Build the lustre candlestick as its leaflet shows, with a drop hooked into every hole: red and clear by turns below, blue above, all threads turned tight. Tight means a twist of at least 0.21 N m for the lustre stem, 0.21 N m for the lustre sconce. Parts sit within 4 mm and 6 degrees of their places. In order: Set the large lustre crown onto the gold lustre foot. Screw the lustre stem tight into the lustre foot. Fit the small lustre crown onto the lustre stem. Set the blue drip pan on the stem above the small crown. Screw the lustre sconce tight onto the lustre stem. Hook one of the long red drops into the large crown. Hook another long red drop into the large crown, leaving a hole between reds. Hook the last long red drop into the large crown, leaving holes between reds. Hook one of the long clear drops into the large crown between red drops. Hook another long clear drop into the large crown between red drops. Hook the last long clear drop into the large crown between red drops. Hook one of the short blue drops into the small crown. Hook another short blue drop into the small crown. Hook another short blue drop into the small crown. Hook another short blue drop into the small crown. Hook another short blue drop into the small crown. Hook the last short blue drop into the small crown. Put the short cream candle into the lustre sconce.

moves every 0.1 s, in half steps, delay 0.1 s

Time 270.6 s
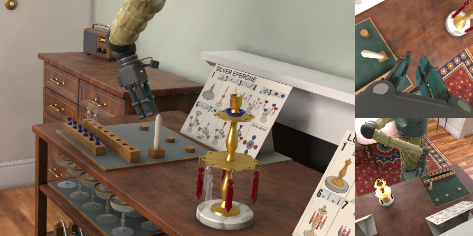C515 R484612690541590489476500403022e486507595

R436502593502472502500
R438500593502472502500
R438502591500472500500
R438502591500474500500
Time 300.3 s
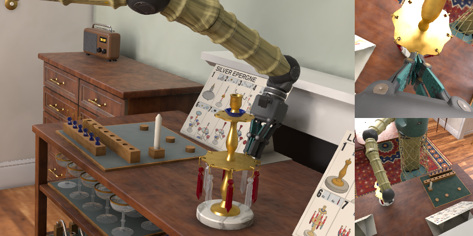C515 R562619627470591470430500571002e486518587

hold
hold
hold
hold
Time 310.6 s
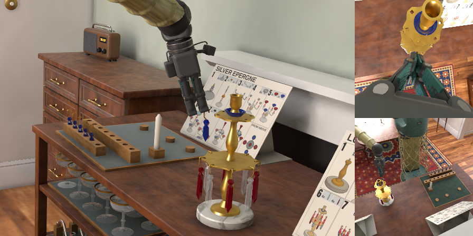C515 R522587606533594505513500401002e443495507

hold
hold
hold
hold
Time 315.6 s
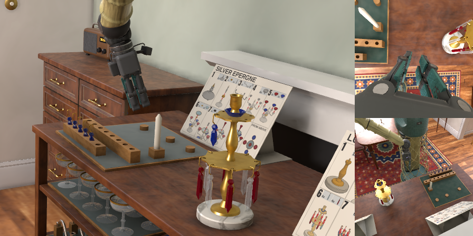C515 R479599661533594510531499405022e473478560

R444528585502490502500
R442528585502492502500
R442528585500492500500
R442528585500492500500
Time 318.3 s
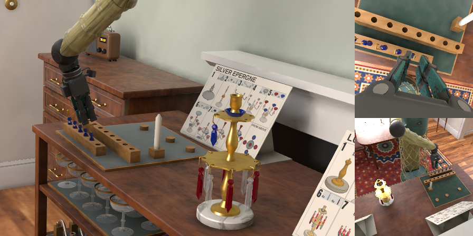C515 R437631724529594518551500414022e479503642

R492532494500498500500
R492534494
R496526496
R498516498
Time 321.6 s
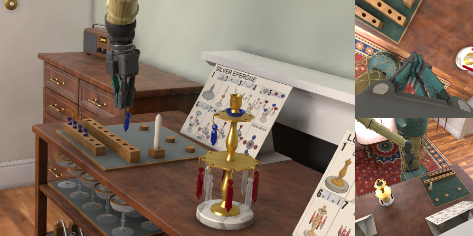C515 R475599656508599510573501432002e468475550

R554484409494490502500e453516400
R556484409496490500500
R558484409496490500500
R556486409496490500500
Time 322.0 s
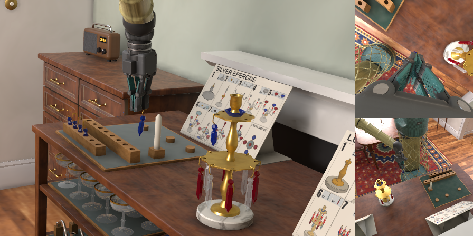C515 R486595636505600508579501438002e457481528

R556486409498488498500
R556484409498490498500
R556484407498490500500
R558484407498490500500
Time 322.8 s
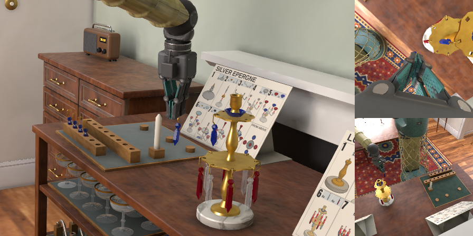C515 R511588597504599510588501452002e434506498

R575490434514490491500
R578494458518492489500
R577498482521492487500
R564502507520494489500
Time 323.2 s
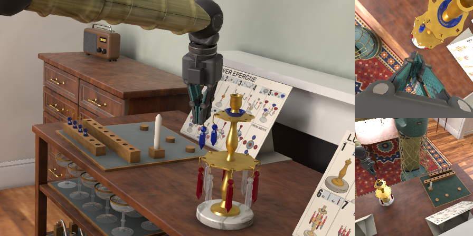C515 R527586585509597522592501460002e431513495

R549506524514498491500
R529504527508500494500
R511500524
R499498516
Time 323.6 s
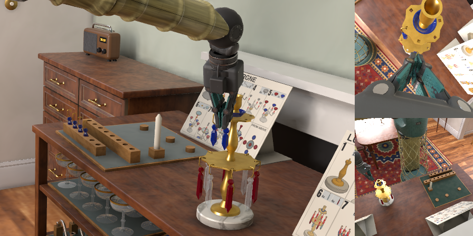C515 R537588587513594532592500462002e436505499

R497496512
hold
hold
hold
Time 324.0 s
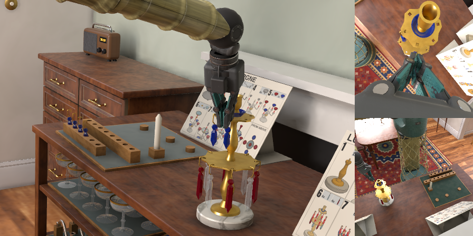C515 R537587588514594532592500461002e436504500

hold
hold
hold
hold
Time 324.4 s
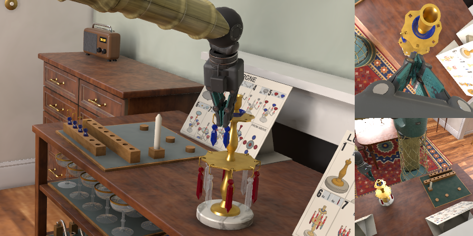C515 R536587589514594532592500461002e436504500

hold
hold
R502502506
R505504514
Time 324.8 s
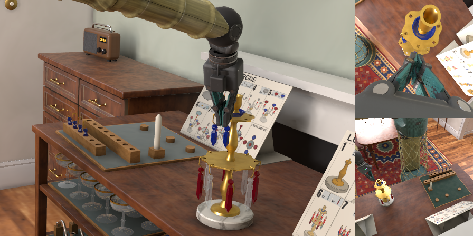C515 R536587589514594532592500461002e437504500

R505506516
R505510514
R504510506
R502510500
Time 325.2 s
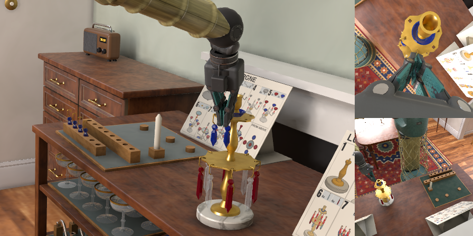C515 R537588593513594531592500462002e440500503

R500508498
hold
hold
hold
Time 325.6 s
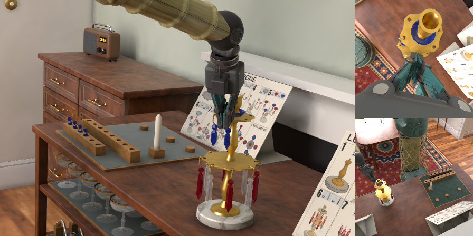C515 R538589592514594532592500461002e439501503

hold
hold
R496498506
R494496508
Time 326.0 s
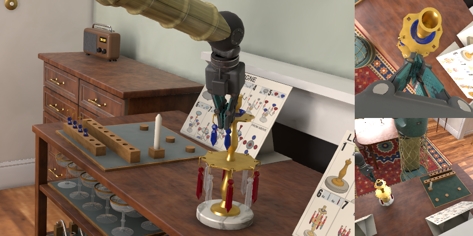C515 R538589592514594532592500461002e440501503

hold
hold
hold
hold
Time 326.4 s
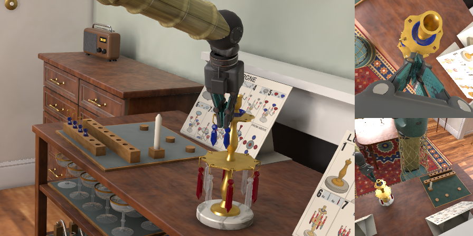C515 R537589593514594532592500461002e440500503

hold
hold
hold
hold
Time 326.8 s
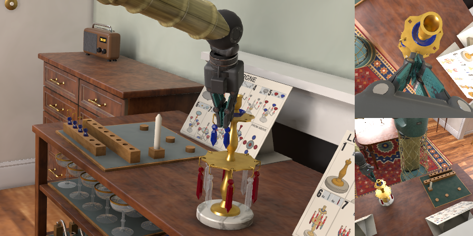C515 R537589593514594531592500461002e440500503

R500504498
R502504496
hold
hold
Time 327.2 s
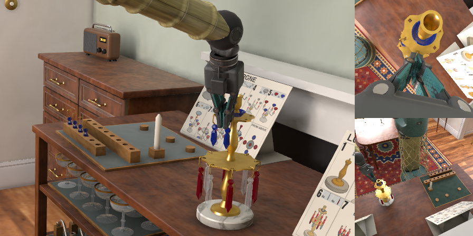C515 R537589592514594532592500461002e439501503

hold
hold
hold
hold
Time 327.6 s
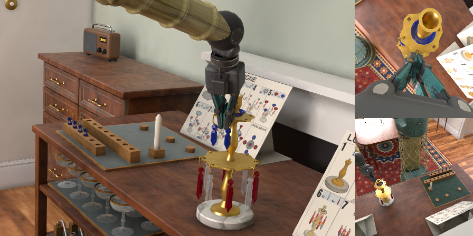C515 R538589592514594532592500461002e439501503

hold
hold
R498500504
R496500506
hold
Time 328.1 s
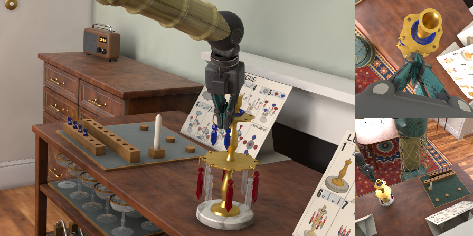C515 R538589592514594532592500461002e440501503

hold
hold
hold
R500500500
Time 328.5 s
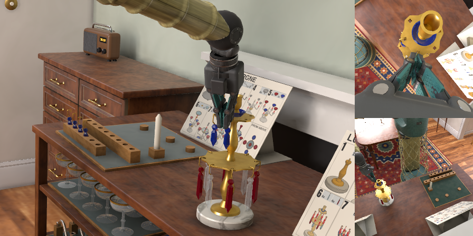C515 R537589593514594532592500461002e440501503

hold
hold
hold
hold
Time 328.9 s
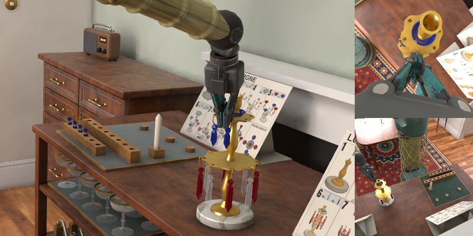C515 R537589593514594532592500461002e440501503

hold
hold
hold
hold
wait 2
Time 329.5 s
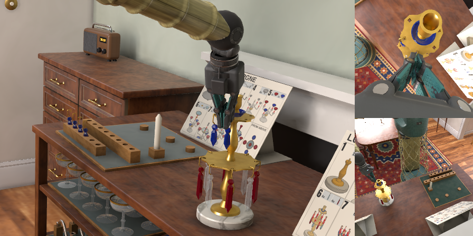C515 R537589593514594532592500461002e440501503

R498502502500498500516
hold
hold
R500500500
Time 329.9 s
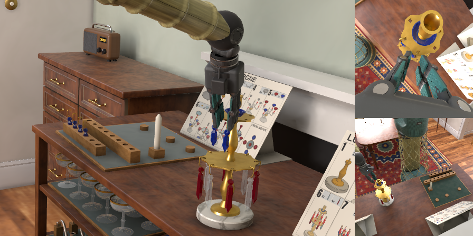C515 R537589593513594532593500462022e440501503

hold
hold
hold
hold
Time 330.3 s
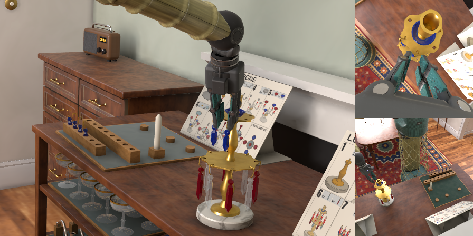C515 R538589592513594532593500462022e440501503

hold
R496496496
R489490486
R479482475496502502500
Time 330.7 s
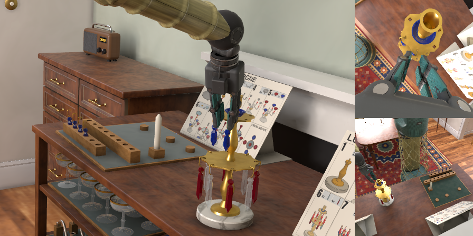C515 R537588591513594532593500462022e438503501

R467476470488502505500
R451478474478504509500
R437486489473506513500
R429494513469508513500
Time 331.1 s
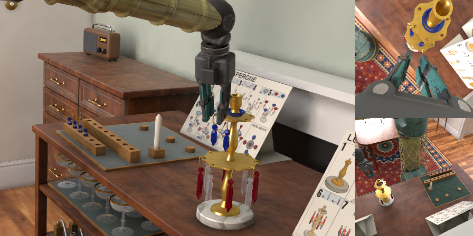C515 R527584585508598519591500459022e433508497

R422504538469508513500
R423510562477508513500
R428514579484510509500
R434516591490510504500
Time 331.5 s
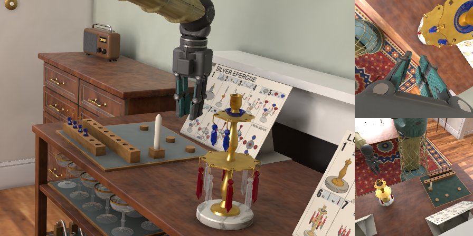C515 R512586595501600502588500453022e441492506

R438518597496510502500
R443518599500510502500e536470548
R444520595502510500500
R446522591502510500500
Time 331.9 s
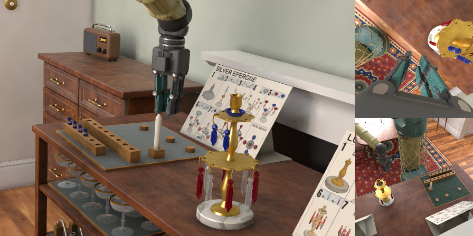C515 R499590616501600499584499446022e451481521

R448524587502510502500
R450524584502512502500
R452526580502512502500
R450526584502510500500
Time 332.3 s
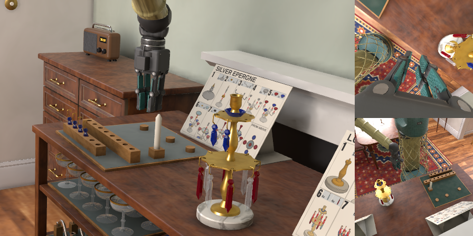C515 R488594635500600499580499440022e461474538

R446522593504510500500
R442522597504510500500
R442522595504510498500
R444522593506510496500e530492591
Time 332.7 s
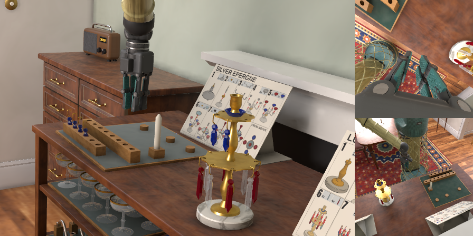C515 R477599656501600500575499434022e470470560

R446524589506510496500e526496591
R446526589508510496500
R444526593510510496500
R442524595510510494500
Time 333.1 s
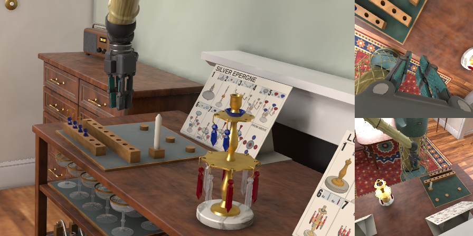C515 R465604675505600505569500428022e475470582

R442524593510510492500
R444526591510510492500
R446526591510510492500
R446526591510510492500e505524602
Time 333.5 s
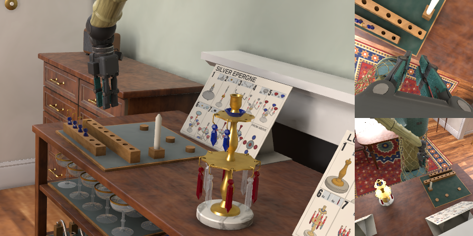C515 R454609695512599510564500423022e478472606

R444526591510510490500e503528602
R444526591508510490500e495528606
R444526591508510492500
R446530591510508492500
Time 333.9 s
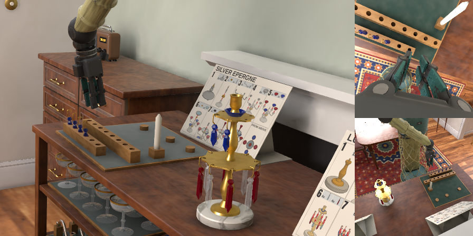C515 R442614714520597514557499418022e477479630

R448534587510508490500
R454542576508508492500
R459548564506508494500
R470552545504506494500
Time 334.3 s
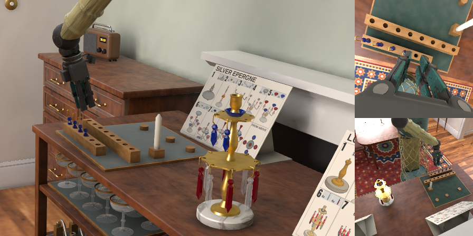C515 R432622731527595517552500415022e474490651

R481550529
R491538514502500498500
R496524504
R500512500502500500500
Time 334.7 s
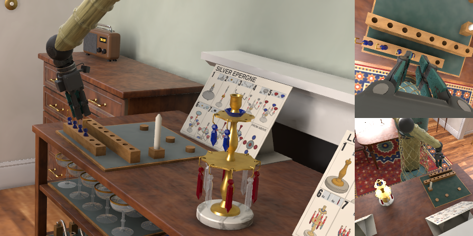C515 R430630735529594517551500414022e472497658

hold
hold
hold
R494516500
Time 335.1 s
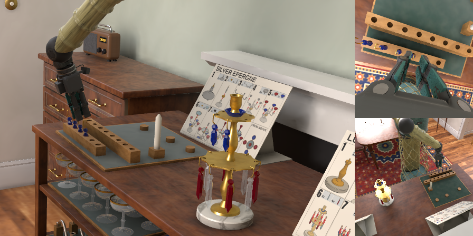C515 R430631735529594518551500414022e472498658

R488532501
R490534500
R494528500
hold
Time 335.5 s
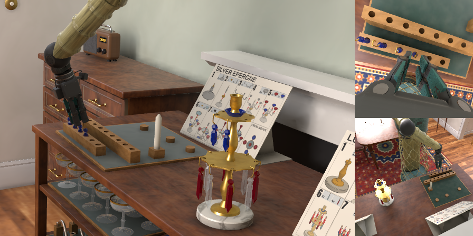C515 R428637735529594518551500414022e472503660

R498506500
hold
R500502500500500500478
hold
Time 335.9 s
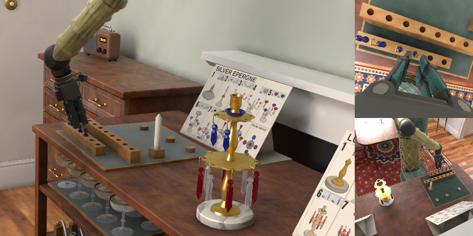C515 R428637735529594518551500414021e472504660

hold
hold
hold
hold
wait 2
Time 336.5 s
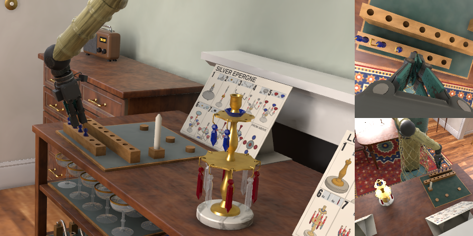C515 R428637735529594518551500414002e472504660

R498492500
R498480500
R500458498
R504438496500502500500
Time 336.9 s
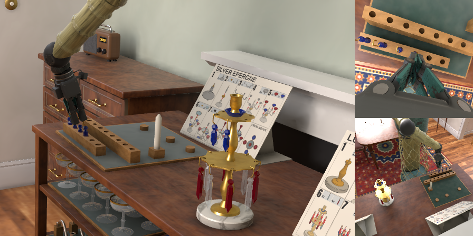C515 R428632735529594518551500414002e472500659

R513424487500506500500
R523422477498510500500
R536430464498516500500
R552444450500522500500
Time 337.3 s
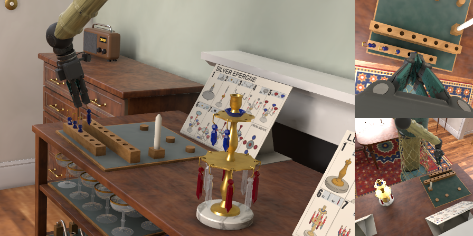C515 R433615730531594515544500410002e473486649

R563460437500526500500
R571470431498530500500
R573476427498532500500
R573480427500532500500
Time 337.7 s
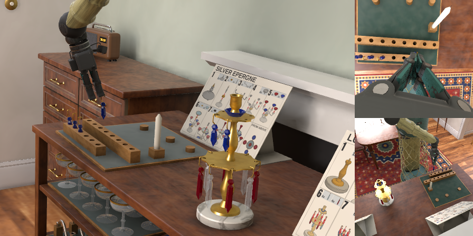C515 R448607715533594509524500403002e477479630

R575480426500532498500
R575480424498532498500
R575480424498532500500
R573480427498532500500
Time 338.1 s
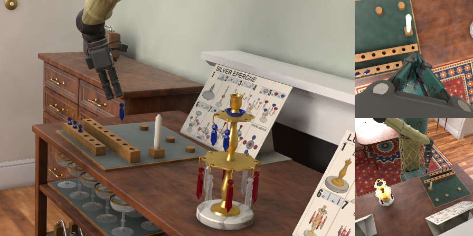C515 R464603698534594501500501400002e479476610

R573480427498532500500
R575480426500532498500
R575480424500532498500
R573478427498532500500
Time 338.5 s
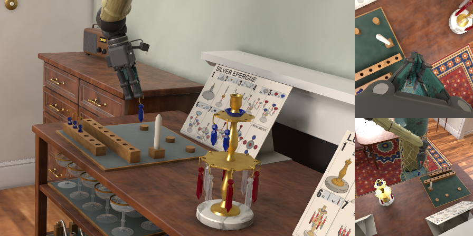C515 R480598682533594493476501403002e478473591

R573480427498532500500
R575480426498532498500
R573480425498532498500
R573478427500532500500
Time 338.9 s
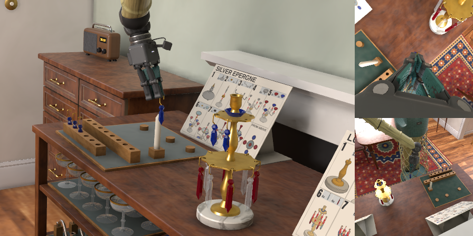C515 R496593665530594484453500412002e475473575

R573480427500532500500
R575480426498532498500
R573480427498532498500
R573482427498530500500e486506449
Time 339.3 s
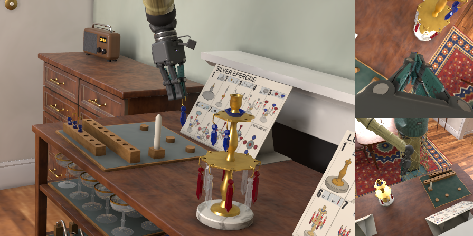C515 R513588648525594478433500426002e472473562

R569486429498526500500e486508451
R565494431498520498500e488510459
R555500441500514498500
R542504452500510498500
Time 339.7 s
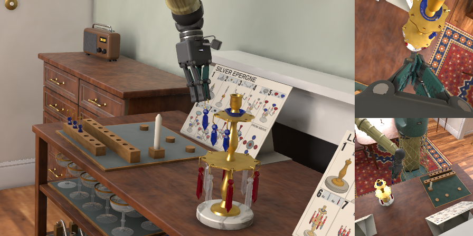C515 R527586633521594474422500437002e469476552

R526504467
R513504483498502498500
R504502496
hold
